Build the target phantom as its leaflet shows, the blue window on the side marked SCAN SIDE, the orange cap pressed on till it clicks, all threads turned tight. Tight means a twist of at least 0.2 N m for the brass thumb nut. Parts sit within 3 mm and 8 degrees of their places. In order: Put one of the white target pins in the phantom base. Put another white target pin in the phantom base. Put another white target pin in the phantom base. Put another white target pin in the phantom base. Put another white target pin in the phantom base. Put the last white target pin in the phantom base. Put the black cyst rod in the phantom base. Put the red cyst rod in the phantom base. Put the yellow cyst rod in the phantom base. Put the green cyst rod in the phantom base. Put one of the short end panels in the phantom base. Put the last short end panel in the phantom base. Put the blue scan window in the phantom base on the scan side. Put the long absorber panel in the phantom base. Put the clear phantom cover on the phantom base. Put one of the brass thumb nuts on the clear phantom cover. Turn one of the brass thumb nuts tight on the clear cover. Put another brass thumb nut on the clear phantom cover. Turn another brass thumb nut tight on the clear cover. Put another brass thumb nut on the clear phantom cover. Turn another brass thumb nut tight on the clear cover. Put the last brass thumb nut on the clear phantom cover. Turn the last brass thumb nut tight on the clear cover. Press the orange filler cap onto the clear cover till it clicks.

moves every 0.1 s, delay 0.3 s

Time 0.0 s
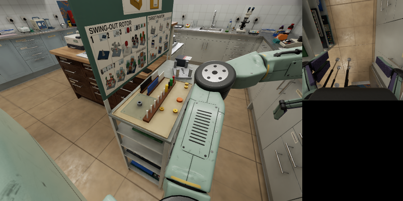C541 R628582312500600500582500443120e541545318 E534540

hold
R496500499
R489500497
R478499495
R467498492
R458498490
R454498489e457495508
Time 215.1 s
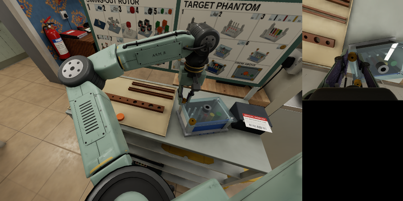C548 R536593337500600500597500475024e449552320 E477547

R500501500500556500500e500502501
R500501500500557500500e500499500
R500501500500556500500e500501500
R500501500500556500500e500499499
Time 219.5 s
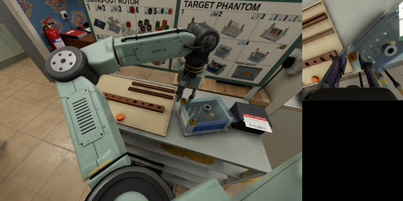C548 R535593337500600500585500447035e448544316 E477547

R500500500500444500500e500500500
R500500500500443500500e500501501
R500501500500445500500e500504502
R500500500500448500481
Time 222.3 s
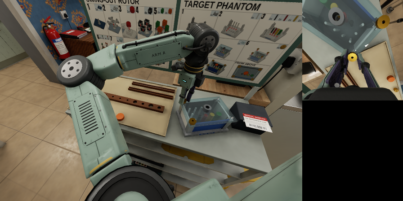C548 R535593337500600500417500445024e449552320 E477547

R500501500500556500500e500500500
R500501500500557500500e501502501
R500501500500557500500e502509504
R500501500500552500500
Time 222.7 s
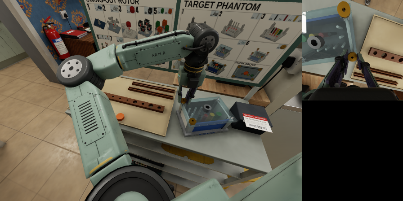C548 R535593337500600500403500524024e449552320 E477547

R500501500500533500500
R500501500500513500500
hold
hold
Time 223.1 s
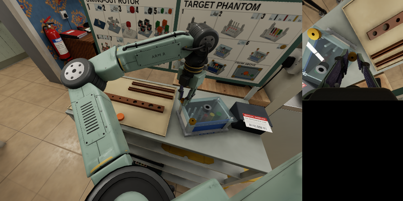C548 R535593337500600500447500585024e450557322 E477547

R500501500500500500510
R500500500500496500500e499495498
R500500500500477500500e498488495
R500499500500456500500
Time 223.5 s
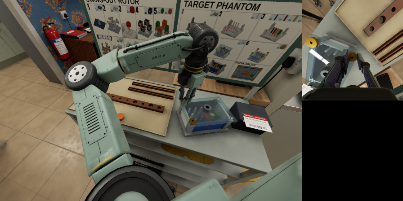C548 R535593337500600500452500587024e450558322 E477547

R500500500500445500500e497479491
R499500500500443500500
R499500499500443500500e498476489
R500500499500443500500
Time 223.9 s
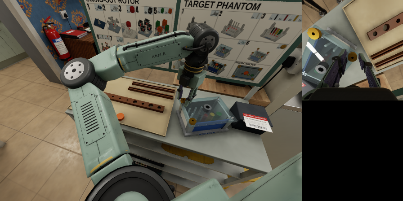C548 R535593337500600500420500560034e449551320 E477547

R500499500500443500500e500490495
R500499500500444499500e499502500
R500500500500444499500e499502500
R501501500500445500500e500500500
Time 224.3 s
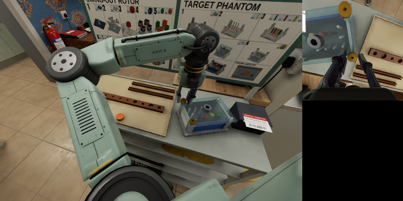C548 R535594337499600500402499480034e448544316 E477547

R501500499500443500500e501498500
R500500500500443500500e501502502
R500500500500444500500e500501501
R501500500500443500500e502503502
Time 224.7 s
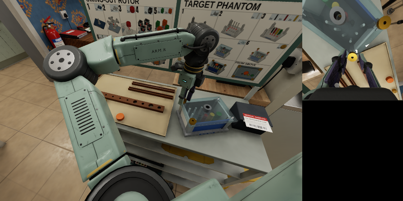C548 R535593337500600500448500415034e448544316 E477547

R501500500500444500500
R500500500500444500500e500499499
R499500500500443500500e500504502
R500501500500444500500e500502501
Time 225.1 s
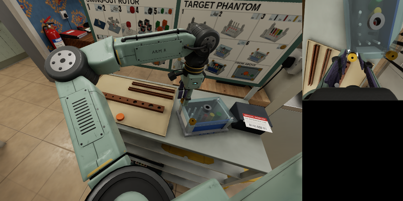C548 R535593337500600500518500402034e448545317 E477547

R501500501500443500500e500499500
R500500500500444500500e500498499
R500500500500444500500e499503501
R500500500500444500500
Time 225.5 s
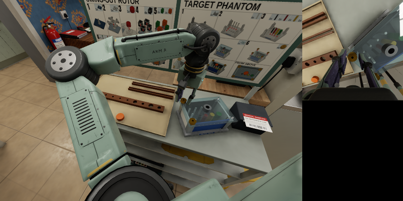C548 R535593337500600500590500456034e449544316 E477547

R500500501500444500500e499501500
R499500501500444500500e499503501
R500501500500445500500e499504502
R500500500501447500500
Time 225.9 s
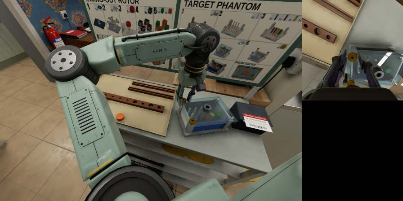C548 R536593337500600500593500537034e449543316 E477547

R500500500501467500500
R500500500500487500500
R500500500
R500500500500500500475
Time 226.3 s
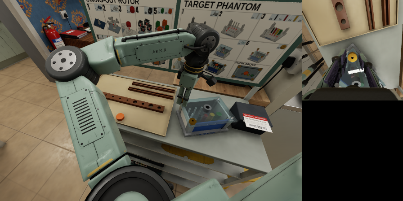C548 R536594337500600500548500588034e448543316 E477547

hold
hold
hold
hold
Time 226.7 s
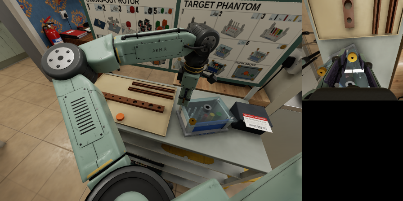C548 R535594337500600500537500593032e448542315 E477547

hold
R500500500500504500500
R500500500500522500500
R500500500500542500500
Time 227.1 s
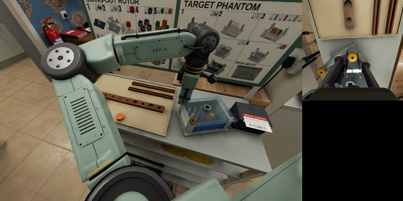C548 R535594337500600500537500593025e448542315 E477547

R500500500500551500500
R500500500500553500500e502522510
R500500500500553500500e502516507
R500500500499553500500e501504502
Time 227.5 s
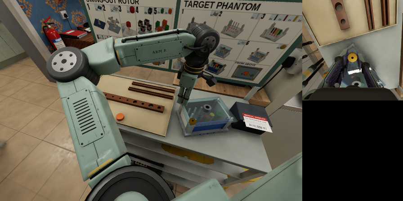C548 R535594337500600500571500571024e449549319 E477547

R500500500500553500500e500503501
R500500500500553500500e500498499
R500500500500553500500e502501501
R500500500500554500500e500497499
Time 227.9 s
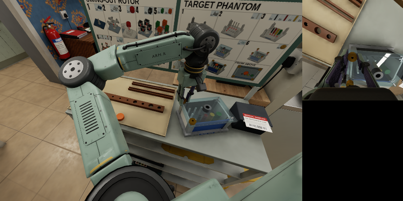C548 R535594337500600500600500500024e449553320 E477547

R500500500500553500500e500499500
R500500500500554500500e500495498
R500500500500553500500e501502501
R500500500500552500500e500501500
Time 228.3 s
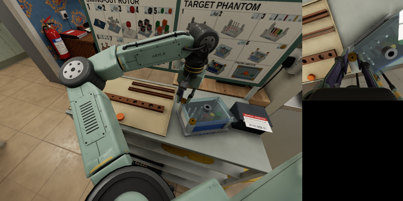C548 R535594337500600500571500430024e449553320 E477547

R500500500500553500500e500500500
R500500500500553500500e500497499
R500500500500553500500e500499500
R500500500500554500500e501502501
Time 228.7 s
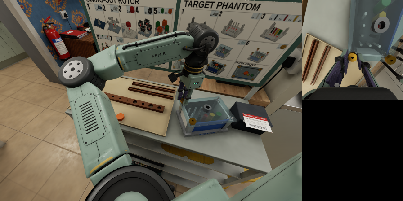C548 R535594337500600500501500400024e449553320 E477547

R500500500500553500500e500501500
R500500500500553500500e500501500
R500500500500552500500e500497499
R500500500500550500500e500502501
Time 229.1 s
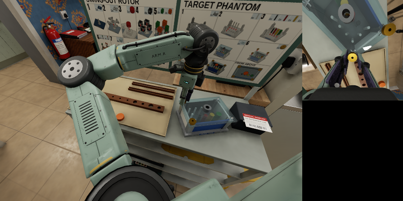C548 R535594337500600500430500429024e449553320 E477547

R500500500500540500500e500499500
R500500500500527500500e499494497
R500500499500516500500
R500500499500510500500
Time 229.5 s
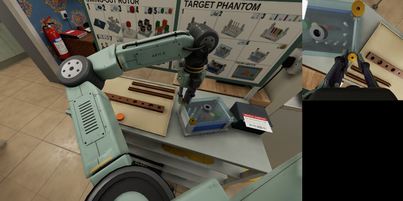C548 R535594337500600500400500494024e449553320 E477547

hold
hold
R500500499500523500500e501504502
R500500499500545500500e501501501
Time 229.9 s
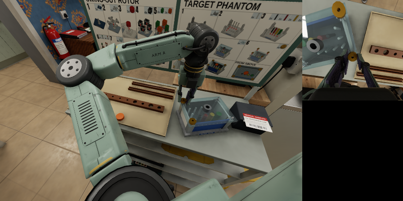C548 R535594337500600500401500514024e449552320 E477547

R500500498499553501500e501503502
R500500498500552501500e503510505
R501500500500541500500
R501500499499527499500
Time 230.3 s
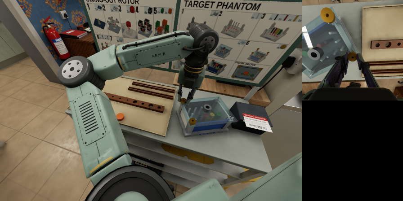C548 R535594337500600500415500552025e449553320 E477547

R501500499499516500500
R501500498500510500500
R500500498500505500500
hold
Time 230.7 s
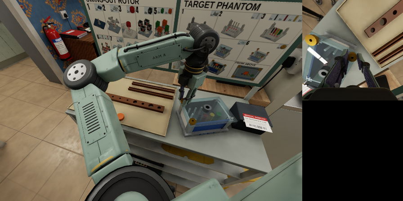C548 R535594337500600500452500588025e450558322 E477547

R500500499
Re500497499
hold
hold
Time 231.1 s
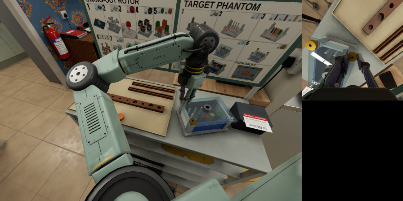C548 R535594337500600501458499591024e450558322 E477547

R500500499499500500512
hold
R500500499500500500500
hold
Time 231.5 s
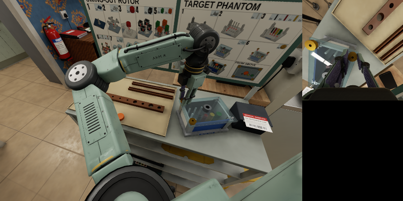C548 R536594337500600501458499591024e450557322 E477547

R500498500
R500490500
R497482500500497500500
R488476500500487500500
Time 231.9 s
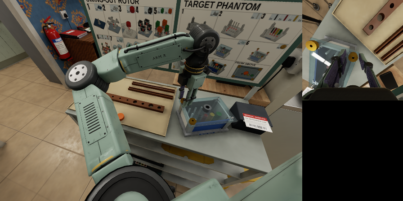C548 R536594337500600500458500591036e450557322 E477547

R477475500500476500500e482481483
R468481500500467500500e474482477
R464490500500462500500e470486473
R463497500500461500500e469491472
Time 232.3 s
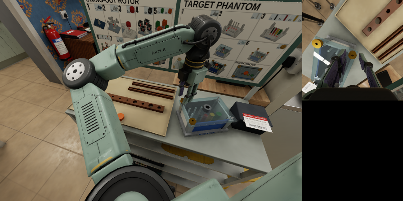C548 R532586337500600500447500585036e447552319 E477547

R462500500499461500500e470491470
R461500500499460500500e471490467
R461500500500460500500e474490466
R462500500500460501500e477490466
